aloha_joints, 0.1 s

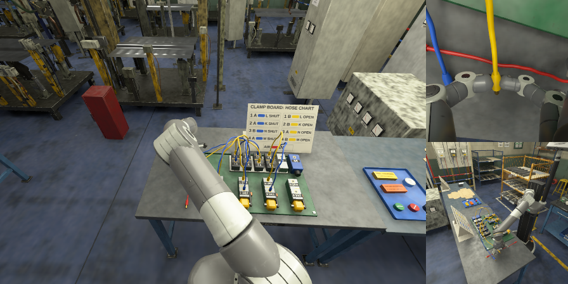R joints -28 70 -34 69 27 65 151, 719 118 26, -4 4 -100, -100 6 4, 6, tips 0 -17 157, 30 105 171, 0 13 159, -30 104 172. Torso joints 892. Base. Head -13 45. Camera 20 139 904, 69 -16 -71, -22 -97 0
[-0.490, 1.224, -0.597, 1.211, 0.466, 1.127, 2.637, 0.04, 0.000, -0.017, 0.157, 0.030, 0.105, 0.171, 0.000, 0.013, 0.159, -0.030, 0.104, 0.172, 0.892, 0.000, 0.000, 0.000, -0.225, 0.789]

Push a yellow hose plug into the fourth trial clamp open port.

[-0.549, 1.165, -0.656, 1.234, 0.381, 1.183, 2.649, 0.00, 0.000, 0.001, 0.146, 0.030, 0.097, 0.175, 0.000, -0.017, 0.138, -0.030, 0.099, 0.175, 0.892, 0.000, 0.000, 0.000, -0.225, 0.789]
